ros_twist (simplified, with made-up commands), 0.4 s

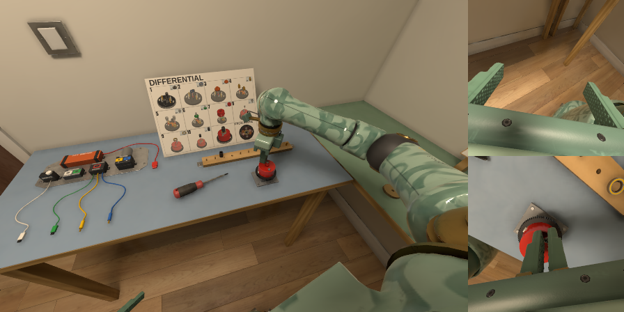R 498 -322 880, 1 1 -100, 60 -80 0, 7. L 290 134 698, 45 -73 -52, -82 -57 9, 110. Base. Camera 160 -36 1323, 63 -32 -71, -45 -89 0

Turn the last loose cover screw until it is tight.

right_twist: {linear: {x: 0.003, y: -0.005, z: 0.000}, angular: {x: 0.01, y: 0.02, z: -0.97}}
right_gripper: {position: 0.000}
left_twist: {linear: {x: 0.000, y: 0.000, z: 0.000}, angular: {x: 0.00, y: 0.00, z: 0.00}}
left_gripper: {position: 0.110}
cmd_vel: {linear: {x: 0.000, y: 0.000}, angular: {z: 0.000}}
